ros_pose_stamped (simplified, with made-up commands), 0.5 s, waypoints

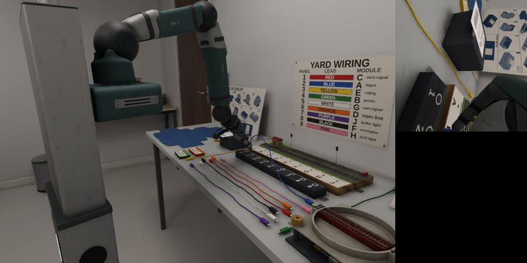R 632 57 77, 46 -43 -78, 68 73 0, 1, tips 16 35 124, 16 58 125, 6 44 67. Base. Camera -174 -684 417, 56 79 -24, 81 -59 -4
pose: {position: {x: 0.6323, y: 0.0570, z: 0.0768}, orientation: {x: 0.344, y: 0.878, z: -0.121, w: 0.310}}
gripper: {position: 0.0014}
thumb: {thumb_x: 0.0155, thumb_y: 0.0347, thumb_z: 0.1244}
index: {index_x: 0.0158, index_y: 0.0581, index_z: 0.1254}
middle: {middle_x: 0.0064, middle_y: 0.0440, middle_z: 0.0671}
base: {forward: 0.0000, left: 0.0000, turn_left: 0.000}

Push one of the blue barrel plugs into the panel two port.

pose: {position: {x: 0.6348, y: 0.0550, z: 0.0715}, orientation: {x: 0.346, y: 0.873, z: -0.114, w: 0.325}}
gripper: {position: 0.0000}
thumb: {thumb_x: 0.0149, thumb_y: 0.0396, thumb_z: 0.1226}
index: {index_x: 0.0161, index_y: 0.0543, index_z: 0.1243}
middle: {middle_x: 0.0063, middle_y: 0.0439, middle_z: 0.0681}
